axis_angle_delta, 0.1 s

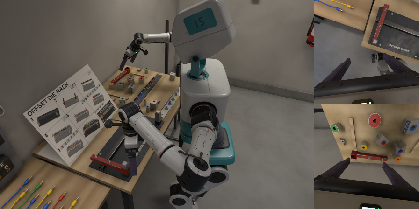R 516 -567 118, 42 -21 -88, 45 89 0, 128. L 335 335 193, 0 0 -100, 11 -99 0, 128. Base. Camera 194 964 1004, 5 -77 -63, -100 -6 -1

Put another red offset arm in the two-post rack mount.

right position: 1.3 -3.5 -2.9; rotation: -0.55 -0.83 -0.09 0.5
left position: 0.0 0.0 0.0
base: 0.0 0.0 0.0
